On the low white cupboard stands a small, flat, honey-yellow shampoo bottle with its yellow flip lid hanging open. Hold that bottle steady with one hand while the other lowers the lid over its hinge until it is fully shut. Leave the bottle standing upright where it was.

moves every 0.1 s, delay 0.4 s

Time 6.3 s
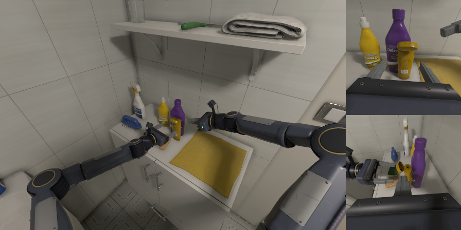C537 R519624396429544555561501579000e591563299 L493642401560520578579503439086e395624310

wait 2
R499499498
L499498498
hold
R499499498
hold
L500500499
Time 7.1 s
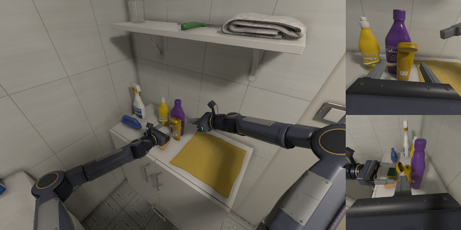C537 R519624396428542556561500579000e592565300 L494642403560518578579500439086e396628310

R497500498 L503503496500498500500
R493502496 L506508493500496500500
R488504494500499500500 L512512500500492499500e515526506
R485506492 L517513511500490499500e529528513
R483507491 L520511520500491500500
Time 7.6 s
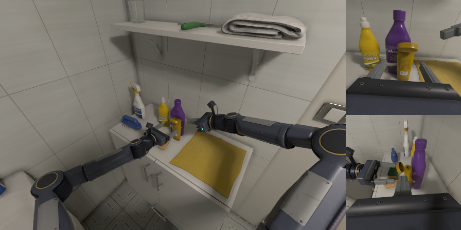C537 R519624396428542556561500579000e592564300 L494642402560518578579500439086e396628310

R483508491500499500500 L517508523500494500500
R484507492 L513504522
R485506493 L509502518
R489503494 L506501511500499500500
R493502495 L503500506
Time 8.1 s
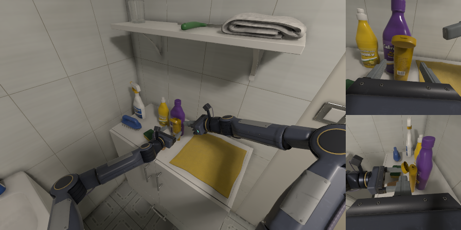C537 R513626393428542555561500580000e592566302 L501648406550518585586500449086e405639314

R496501497 L502499503
R498500498 L500499501
hold
hold
R498499501 L499499499500500500464
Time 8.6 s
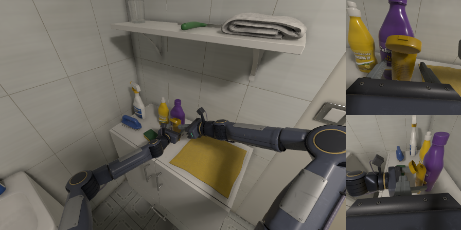C537 R507629391427542554560500580000e593569304 L506649414547518586588500452086e414640318

R496500503
R493502506
R491503507
R489503507
R488503506
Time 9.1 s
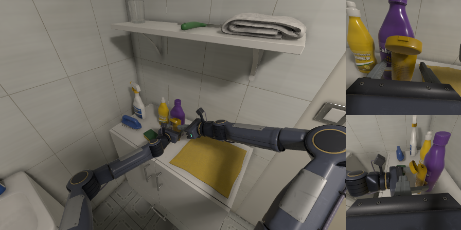C537 R506630391427542554560500580000e593569305 L506649415547518586588500452086e414639318

R488503506
R489502507
R489501508
R489500508 L500499498501500500495
R490498509
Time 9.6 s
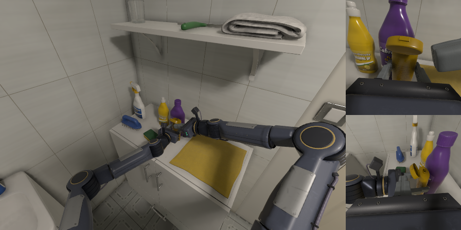C537 R502631395427542554560500580000e590571309 L506649415547518586588500452055e414639318

R492496510
R496493509
R500491508
R503489506
R504487507501500501500
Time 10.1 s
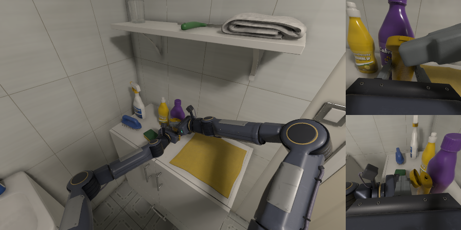C537 R496632400427542554560500580000e585572314 L506649414547517586588500452055e415640318

R505489507
R506491508500500500500
R507494509 L499499499
R508496510
R508500510
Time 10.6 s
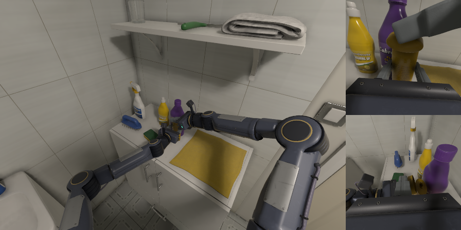C537 R496628404427542554560500580000e581570315 L506649414547517586588500452055e415640318

R509503510 L499499499500500500500
R508505509
R507507508
R504507505
R503507503
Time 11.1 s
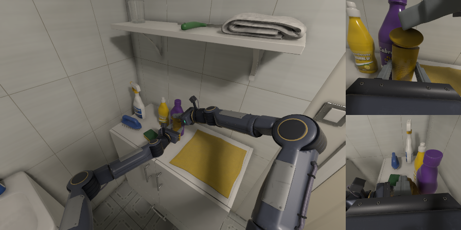C537 R500625410427542554560500580000e579569315 L506649415547517586588500452055e415640318

R501505500
R500503499
R499501499 L500499499
hold
R500501499
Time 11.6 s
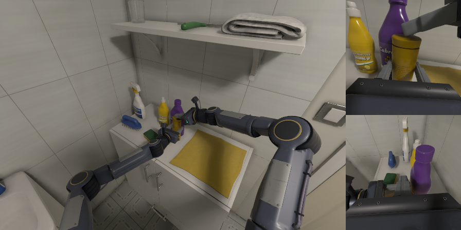C537 R503629413427542554560500580000e580573318 L506649414547517586588499452055e414640318

hold
R500500498 L500499499500500500531
R501495497
R503489494
R507484488
R512483481 L499498498
R515486476 L497498494
R516489474 L494497488
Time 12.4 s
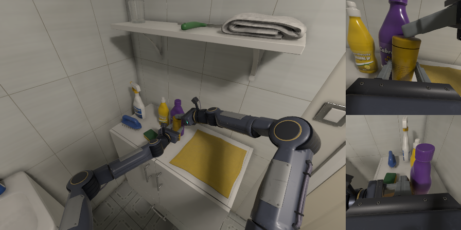C537 R503629413427542554560500580000e580573318 L506649415547518586588500452055e415640318

R516493475e511488479 L488495479
R517494474e510489478 L483492471
R517495473 L478489463
R517496473 L477486458
R515497477 L479483461
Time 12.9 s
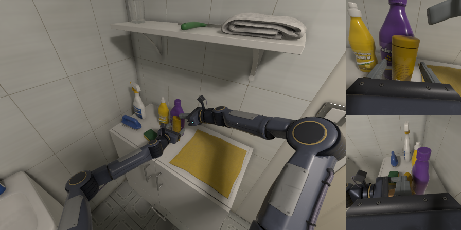C537 R510622404427542554560500580000e585566308 L505649412547518586588500452086e413640317

R513499480 L482483467
R509499485 L488486477
R506499490 L492490485
R502499495
L498497497
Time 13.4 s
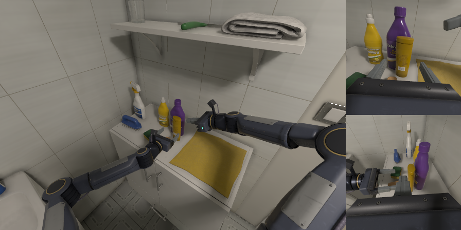C537 R518620392427542554560500580000e590560296 L495643395547517586588500452086e398638309

L500499499
hold
hold
hold
hold
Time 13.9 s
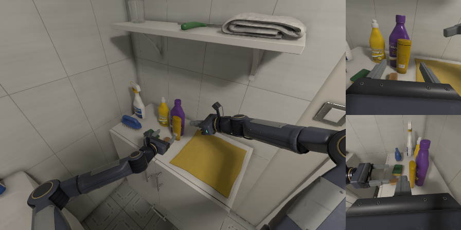C537 R521620388427542554560500580000e592559292 L491639388547518586588500452086e392635306

hold
hold
hold
hold
hold
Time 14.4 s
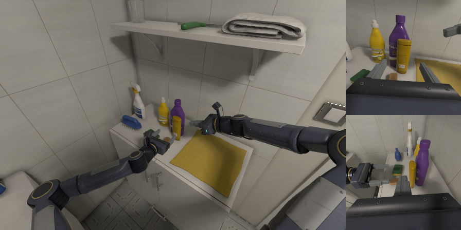C537 R521620388427542554560500580000e592559292 L491639388547518586588500452086e392635306

hold
hold
hold
hold
hold
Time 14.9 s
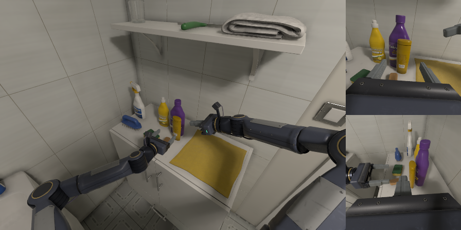C537 R521620388427542554560500580000e592559292 L491639388547518586588500452086e392635306

done
